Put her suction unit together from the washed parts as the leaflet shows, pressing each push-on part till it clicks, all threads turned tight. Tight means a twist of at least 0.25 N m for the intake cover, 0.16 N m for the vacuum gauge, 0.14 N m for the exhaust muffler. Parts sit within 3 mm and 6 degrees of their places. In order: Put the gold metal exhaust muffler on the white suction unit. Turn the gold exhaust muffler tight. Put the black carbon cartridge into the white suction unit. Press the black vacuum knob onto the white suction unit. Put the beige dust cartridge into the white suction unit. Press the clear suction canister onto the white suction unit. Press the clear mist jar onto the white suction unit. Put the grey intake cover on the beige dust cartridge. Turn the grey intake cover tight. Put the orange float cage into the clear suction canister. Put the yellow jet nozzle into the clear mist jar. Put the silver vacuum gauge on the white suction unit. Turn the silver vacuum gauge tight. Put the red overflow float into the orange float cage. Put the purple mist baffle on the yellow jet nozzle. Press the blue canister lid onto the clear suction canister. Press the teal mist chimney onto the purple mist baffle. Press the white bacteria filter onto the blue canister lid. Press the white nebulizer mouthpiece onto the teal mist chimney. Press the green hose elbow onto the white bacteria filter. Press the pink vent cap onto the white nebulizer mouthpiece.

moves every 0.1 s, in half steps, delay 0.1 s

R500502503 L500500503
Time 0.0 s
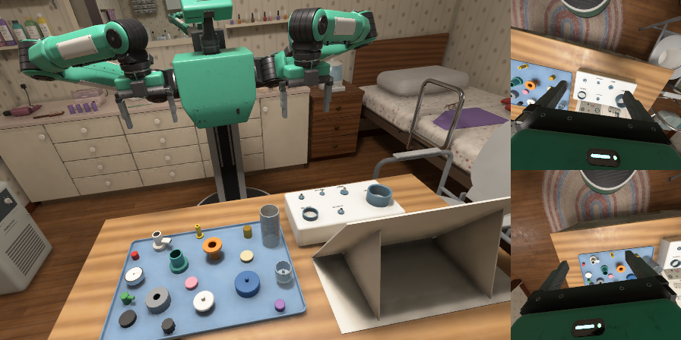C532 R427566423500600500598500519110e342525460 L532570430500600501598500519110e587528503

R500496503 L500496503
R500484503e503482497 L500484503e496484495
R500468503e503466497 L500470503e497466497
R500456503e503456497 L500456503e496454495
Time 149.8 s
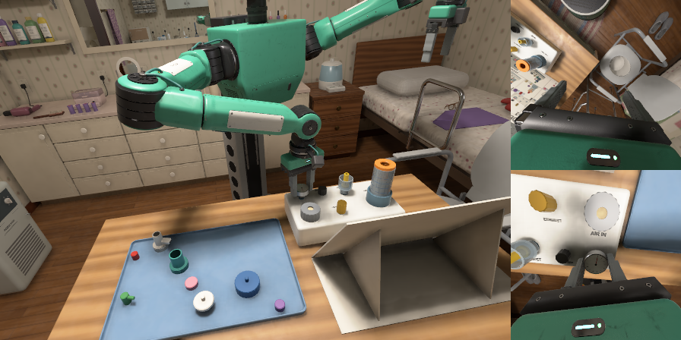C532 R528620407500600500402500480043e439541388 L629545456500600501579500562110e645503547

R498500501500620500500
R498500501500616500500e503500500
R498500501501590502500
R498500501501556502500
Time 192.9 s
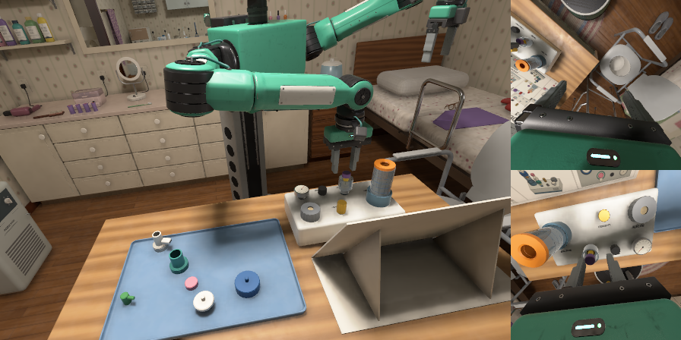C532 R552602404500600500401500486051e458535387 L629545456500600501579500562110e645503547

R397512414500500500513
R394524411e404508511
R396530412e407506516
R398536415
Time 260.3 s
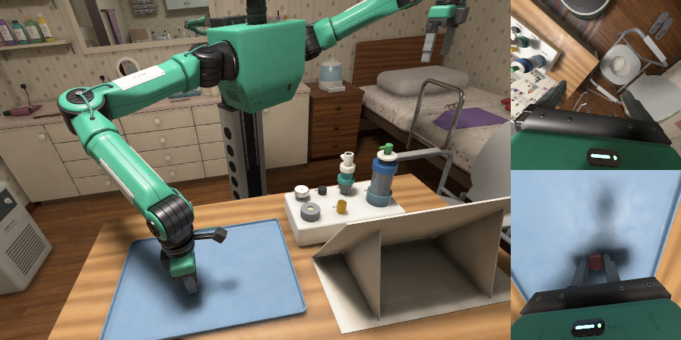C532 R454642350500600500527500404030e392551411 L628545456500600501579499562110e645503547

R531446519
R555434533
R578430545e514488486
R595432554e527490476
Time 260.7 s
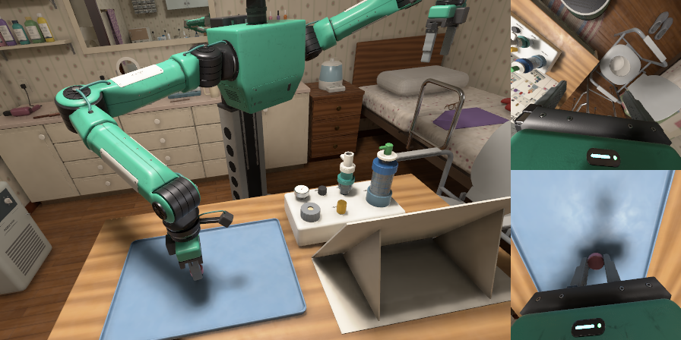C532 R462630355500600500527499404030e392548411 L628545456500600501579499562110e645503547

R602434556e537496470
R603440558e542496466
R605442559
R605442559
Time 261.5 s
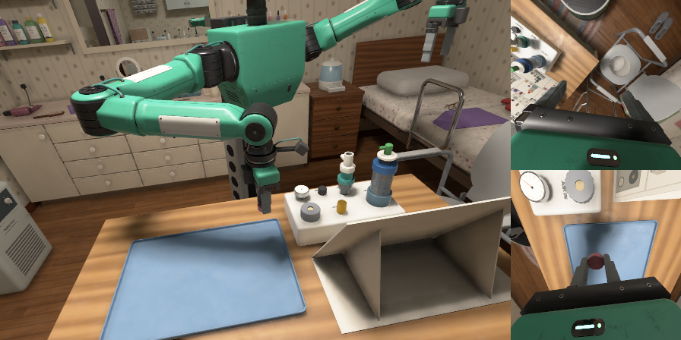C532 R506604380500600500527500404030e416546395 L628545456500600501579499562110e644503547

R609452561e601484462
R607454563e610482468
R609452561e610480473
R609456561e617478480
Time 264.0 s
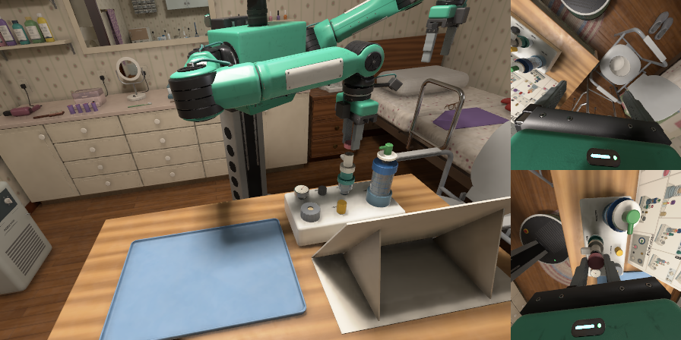C532 R560586410500600500527500404030e469538388 L629545456500600501579500562110e644504547

R498516501
R500522503
R500526503
R500528503
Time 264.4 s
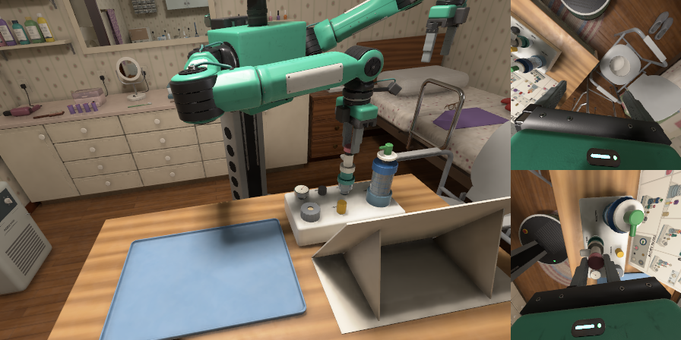C532 R560590410500600500527500404030e469540388 L629545456500600501579500562110e644504547

R498526501
R498524501e506502501
R498520501
hold
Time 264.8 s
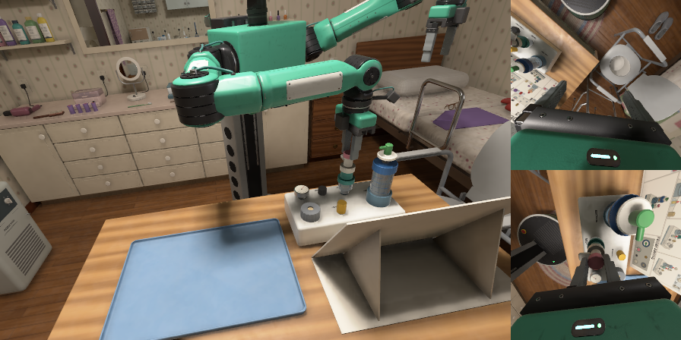C532 R560593410500600500527500404030e469541388 L628544456500600501579500562110e644503547

R498514501
hold
hold
R498508501
R498502501
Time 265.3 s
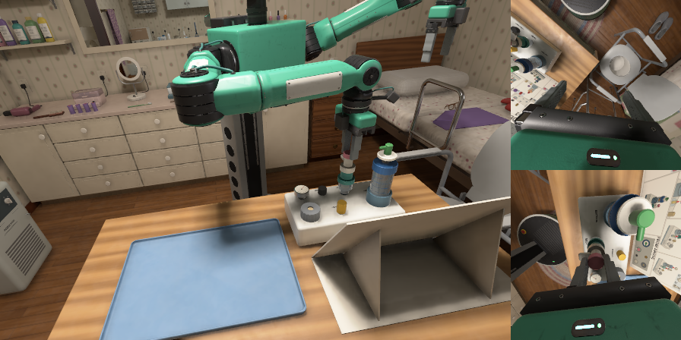C532 R560593410500600500527500404030e469541388 L629545456500600501579500562110e644503547

R498498501
R498496501
hold
hold
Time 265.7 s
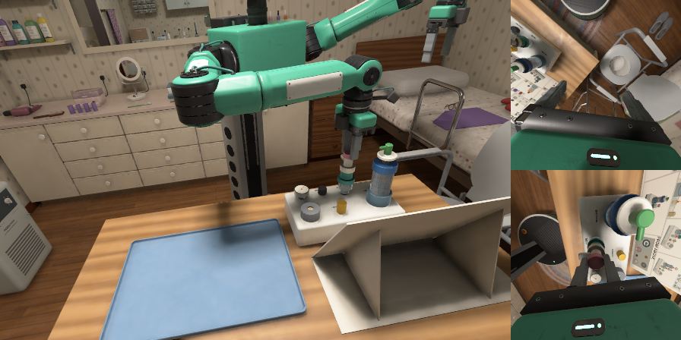C532 R560593410500600500527500404030e469541388 L629545456500600501579500562110e644503547

R497500503
hold
hold
R498500501
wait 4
R498500501500500500512
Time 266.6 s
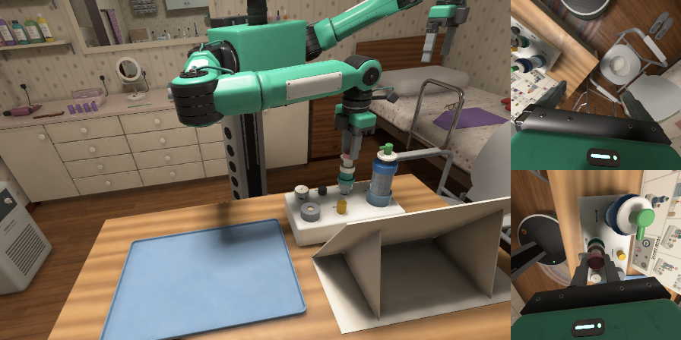C532 R560593410500600500527500404030e469541388 L629545456500600501579500562110e644503547

hold
hold
R497502503
R498500501
R498494501
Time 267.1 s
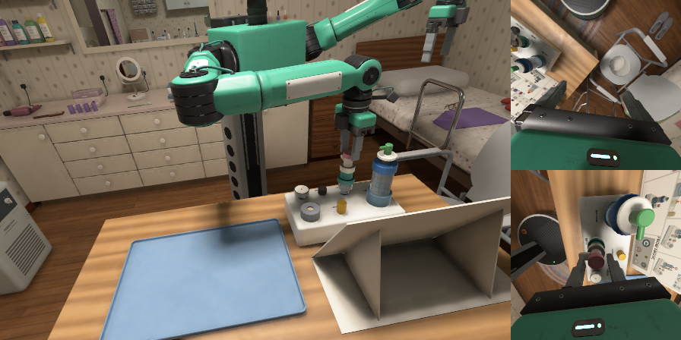C532 R560593410500600500527500404042e469541388 L629545456500600501579500562110e644503547

R500482500
R498466501
R495452504500500500503
R484444513
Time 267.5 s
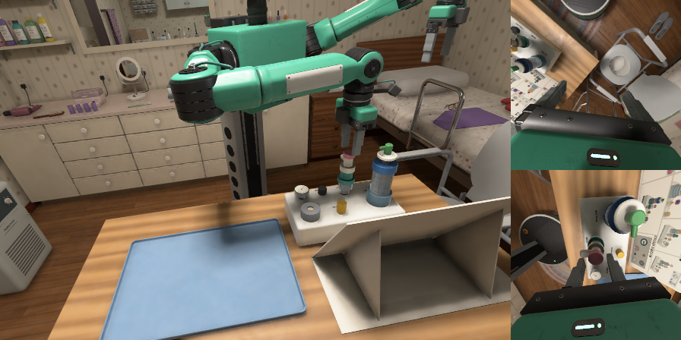C532 R560586410500600500527500404043e469538388 L629545456500600501579500562110e644503547

R470442524
R455444534
R446450538
R451452537
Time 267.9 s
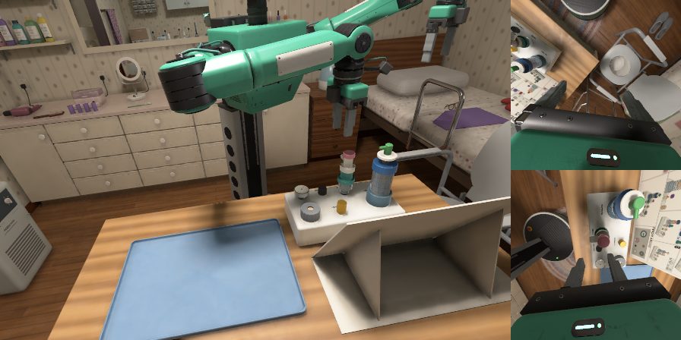C532 R552574416501600500527500404045e463532388 L629545456500600501579500562110e644503547

R461458529
R478470518
R489482509
R495492504
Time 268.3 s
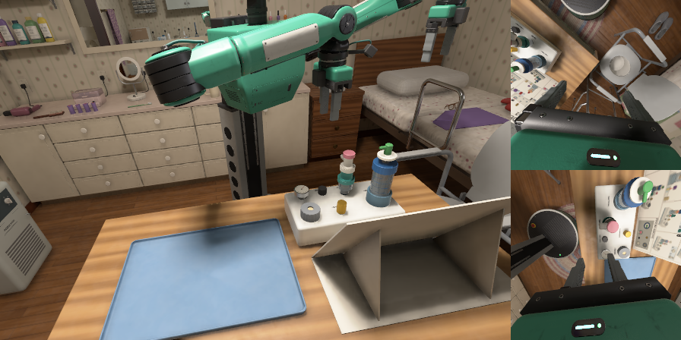C532 R546567420501600500527500404045e460529388 L629545456500600501579500562110e644503547

hold
hold
hold
hold
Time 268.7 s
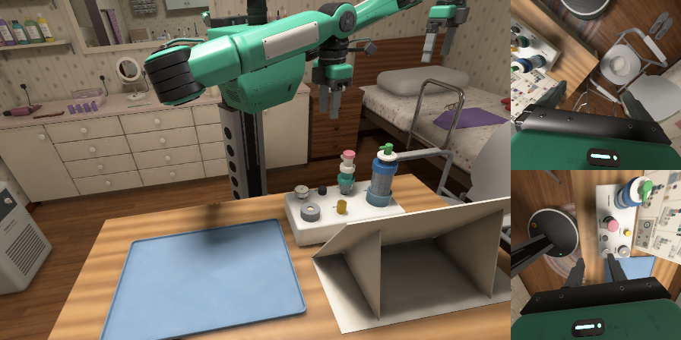C532 R546567421500600500527500404045e460529388 L629545456500600501579500562110e644503547

hold
hold
hold
hold
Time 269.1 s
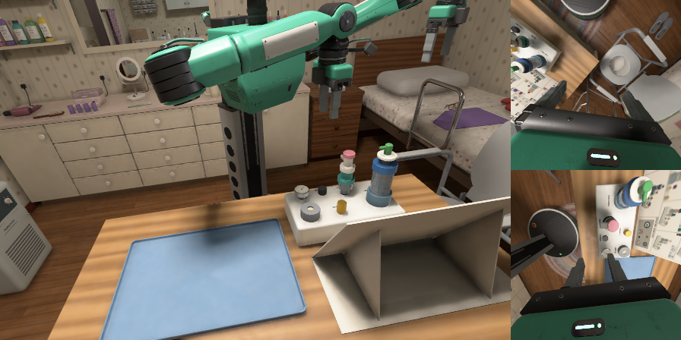C532 R546567421500600500527500404045e460529388 L629545456500600501579500562110e644503547

done
